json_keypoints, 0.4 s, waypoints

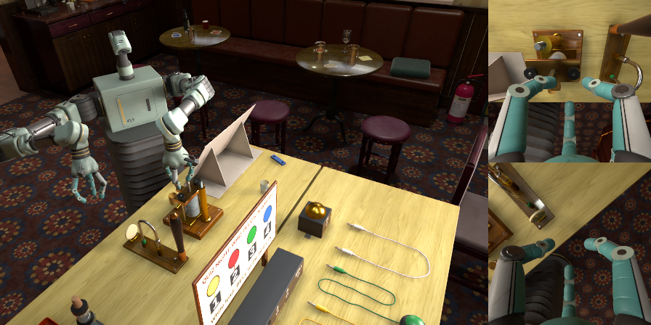R 465 -301 209, 33 -6 -94, -62 -77 -16, 53, tips 0 -34 146, 30 17 147, -30 17 146. L 588 -3 237, -1 0 -100, 86 -51 -1, 46, tips 0 31 146, 27 -16 147, -27 -16 146. Base. Camera 1636 -290 1085, -71 38 -59, 49 87 -3
{"right": {"points": [426.2, -292.9, 322.4, 488.0, -272.6, 215.2, 442.5, -328.6, 203.3], "thumb": [0.0, -34.5, 146.1], "index": [29.8, 17.4, 146.8], "middle": [-30.3, 16.9, 146.3]}, "left": {"points": [589.4, -3.7, 357.5, 616.8, -19.9, 237.1, 559.6, 13.6, 237.9], "thumb": [0.0, 30.7, 146.4], "index": [27.0, -15.8, 146.7], "middle": [-27.3, -15.7, 146.5]}, "base": [0.0, 0.0, 0.000]}

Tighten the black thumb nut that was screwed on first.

{"right": {"points": [426.2, -292.1, 322.9, 487.9, -271.6, 215.6, 442.3, -327.9, 203.7], "index": [29.8, 17.3, 146.9], "middle": [-30.3, 17.1, 146.3]}, "left": {"points": [594.3, -13.4, 314.4, 622.3, -29.8, 194.2, 565.1, 3.8, 194.6], "thumb": [0.0, 30.2, 146.3], "index": [27.1, -15.7, 146.6], "middle": [-27.4, -15.8, 146.5]}, "base": [0.1, 0.0, 0.000]}
